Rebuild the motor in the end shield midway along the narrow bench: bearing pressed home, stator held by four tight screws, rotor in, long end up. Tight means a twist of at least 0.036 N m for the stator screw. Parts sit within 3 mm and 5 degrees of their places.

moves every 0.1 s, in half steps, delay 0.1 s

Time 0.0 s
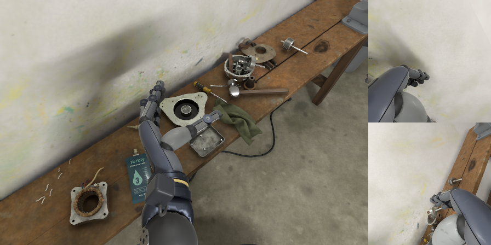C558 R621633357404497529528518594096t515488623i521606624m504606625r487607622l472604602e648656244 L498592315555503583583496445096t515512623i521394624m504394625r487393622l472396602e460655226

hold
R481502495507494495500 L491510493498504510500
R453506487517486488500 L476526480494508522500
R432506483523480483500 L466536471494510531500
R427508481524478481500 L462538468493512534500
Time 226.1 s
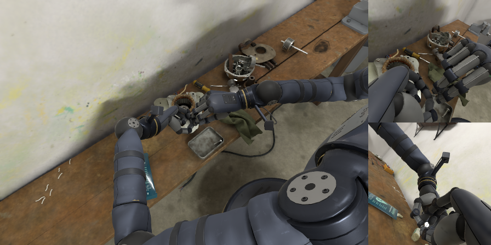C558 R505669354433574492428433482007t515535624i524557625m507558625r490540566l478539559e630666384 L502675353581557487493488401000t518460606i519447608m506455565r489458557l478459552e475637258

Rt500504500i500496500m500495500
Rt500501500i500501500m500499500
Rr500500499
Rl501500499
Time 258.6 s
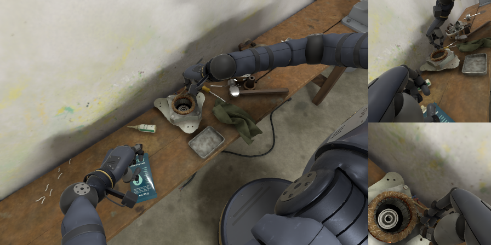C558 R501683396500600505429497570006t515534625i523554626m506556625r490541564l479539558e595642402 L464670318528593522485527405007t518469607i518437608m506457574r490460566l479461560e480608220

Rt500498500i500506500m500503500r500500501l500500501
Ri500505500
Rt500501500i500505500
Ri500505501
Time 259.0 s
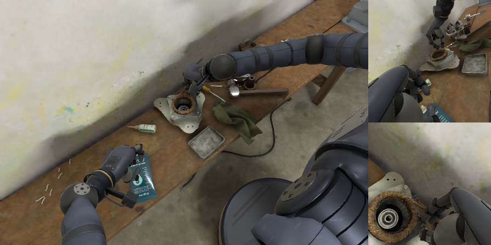C558 R501683396500600505429497570012t515531625i523558625m506560625r490541565l479539559e595642402 L464670318528593522485527405007t518469607i518437608m506457574r490460566l479461560e480608220

hold
hold
Ri501500500 Lt500501501i499499502m500500501
Lt500507509i499490511m499499510
Lt501520517i498476517m498486535
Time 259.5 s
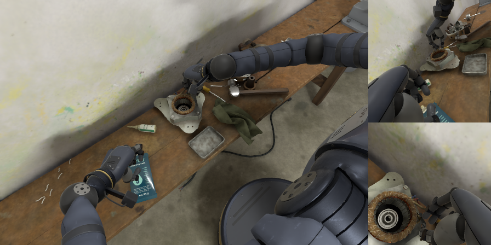C558 R501683396500600505429497570014t515532625i523562626m506560625r490541565l479539559e595642402 L464670318528593522485527405008t518469607i518436609m506457575r490460566l479461560e480608220

Ri500499500 Lt499534516i505463514m498458548
Lt499533508i506469505m500445539
Lt498523500m500455516
Ri500499499 Lt498511498i503495499m502473502
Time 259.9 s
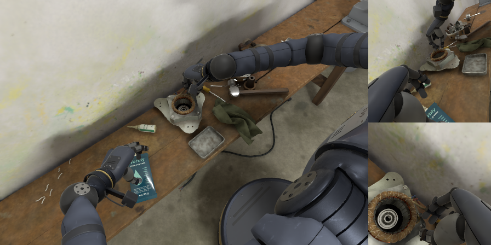C558 R501683396500600505429496570014t515532625i524562626m506560625r490541565l479539559e595642402 L464670318528593522485527405085t517505625i521397625m505412626r490460566l479461560e480608220

Li502498499
Ri500498499
R499494498t500496500i500503500m500505500 L505498507501500502500t500491501i501505501m500506500
R499476498t500491500i500510500m500510500 L517496530501506508500t500489501i500510500m500511500e494510511
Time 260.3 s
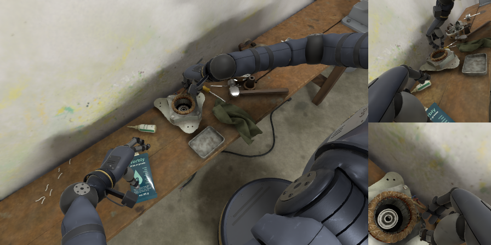C558 R501683396500600505429497570014t515532625i524562625m506560625r490541565l479539559e595642402 L464670318528593522485527405096t515512623i523398626m506395626r490460566l479461560e480608220

R502452499500498500500i500511499r500500501e496478515 L533496556502512514500t500487501m500511500
R509430501501494502500t500495499i500507500e504470524 L546494578502516519500t500488500m500511500
R518418501500488504500i500501500e517470530 L554494590502518521500t500488500i500507499m500512500
R532428499499478509500 L556492596504518524500t500488500i500511500m500512500
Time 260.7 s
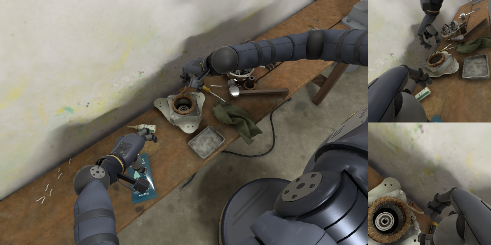C558 R502671395499600505427495568032t515524625i524572625m506570625r490541566l479539559e596637407 L471670331520596521473526407072t515495625i523408625m506409626r490460566l479461560e477617228

R543446499498470512500 L558492595504518524500t500488500i500512500m500512500
R545458498499468513500 L558490595504518524500t500489500i500512500m500512500
R542462497499466513500 L555492592504518524500t500491500i500512500m500512500
R543464495499466513500 L555494592503520523500t500491500i500512500m500506500
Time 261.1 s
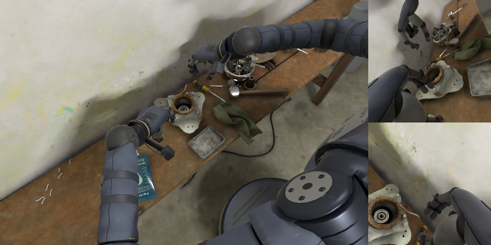C558 R510660395489599504415488551032t515524624i524571625m506570625r490541566l479539559e611634414 L482668352505598521456522413042t515481625i523423626m506425626r490460566l479461560e473627245

R544464496499466513500 L555494592503518523500t500498500i500505500m500506500
R544464496497466514500 L555494594502516521500t500497500i500504500
R545464498497468514500 L554496595502516519500t500499499m500502499
R545464498499468513500 L550502596497514514500t500493498i500505499m500503498r500499498l500500498
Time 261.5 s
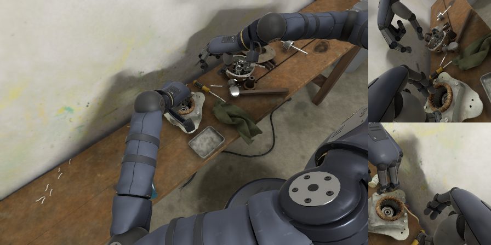C558 R519652394478598499406479528032t515524624i524571625m506570625r490541566l479539559e627630418 L493667372493597523442514420029t515476625i523432626m506432626r490460566l479461560e473634268

R544464496499466513500 L547506595492510508500t500498500i500501500m500502500r499500500l500501500
R542464497499466513500 L545508596490504502500t500495499i500502499m500503499r500500499l500500499e522498617
R543464499497466514500 L543512599488502497500t500496500i500502500r500500497l501500497
R545464498497466514500 L541514600487500495500t500501500i500498500m500498500r500500501l500500501
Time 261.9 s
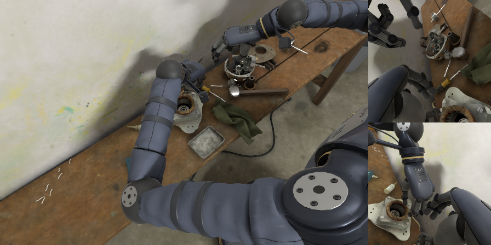C558 R528644393469595493405470505032t515524624i524571625m506570625r490541566l479539559e643624420 L503669393490598517437507423021t515471624i523435625m506435624r490460565l479461559e478634294

R543464499499468513500 L538520595487500495500t500503501
R543464499499468513500 L530542574489500496500r500500502l500500502
R542464497499466513500 L520562548492500497500r500500501
R540464498499466513500e543474493 L509564520
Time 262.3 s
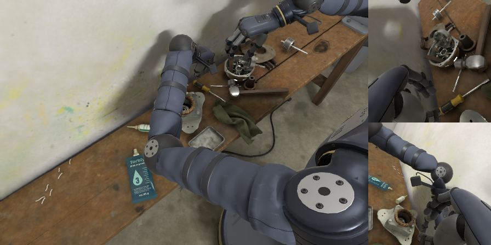C558 R538636393462591484410460482032t515524624i524571625m506570625r490541566l479539559e655617419 L511676411494600507436501423025t515473624i523432625m506432625r490460566l479461560e488634313

R540464498497468514500 L502548504
R540464498497468514500 L499526498
R538468497498468512500
R523480499499480507500
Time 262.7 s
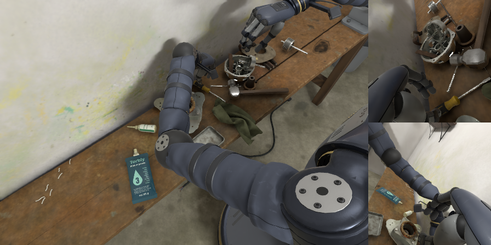C558 R546628392458587474422451462032t515524624i524571625m506570625r490541566l479539559e662614417 L511684412494600507436501423026t515473624i523432625m506432625r490460566l479461559e490636313

hold
hold
hold
L500514500
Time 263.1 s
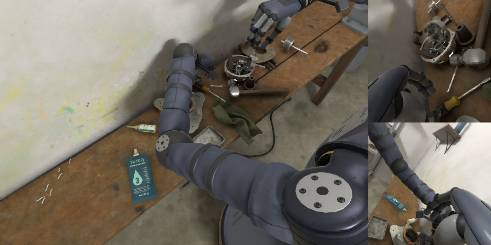C558 R548626392458586471425449458032t515524624i524571625m506570625r490541566l479539559e662615417 L511684412494600507436502423026t515473624i523432625m506432625r490460566l479461559e490636313

L501530502
L501536502500502500500
L500534500
L500530500
